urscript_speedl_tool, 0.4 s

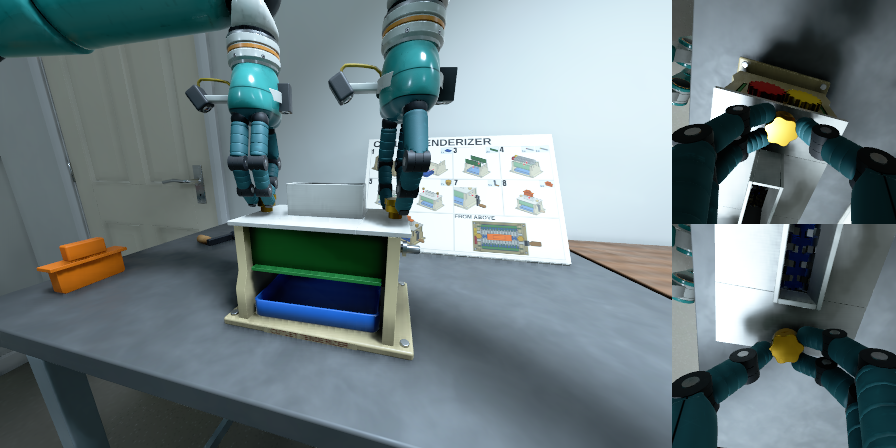R 75 34 261, -1 100 -1, 3 1 100, 16, tips 0 -17 145, 12 18 146, -12 13 145. L -98 34 308, 0 100 0, 3 0 100, 17, tips 0 17 145, 12 -15 145, -12 -18 146. Base. Head 29 14. Camera 188, 0 24 97, 100 0 0

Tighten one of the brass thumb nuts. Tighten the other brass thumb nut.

speedl(in_tool([0.006, -0.003, 0.001, 0.00, 0.00, 2.02]), a=5) # right
rq_move(254) # right
set_thumb([0.000, -0.008, 0.004]) # right
set_index([0.000, 0.006, 0.004]) # right
set_middle([0.000, 0.007, 0.006]) # right
speedl(in_tool([-0.005, 0.003, 0.001, 0.00, 0.01, 2.01]), a=5) # left
rq_move(252) # left
set_thumb([0.000, -0.013, -0.006]) # left
set_index([0.000, 0.011, -0.002]) # left
set_middle([0.000, 0.010, -0.004]) # left
set_base([0.000, 0.000, 0.000])
set_head([0.00, 0.00])
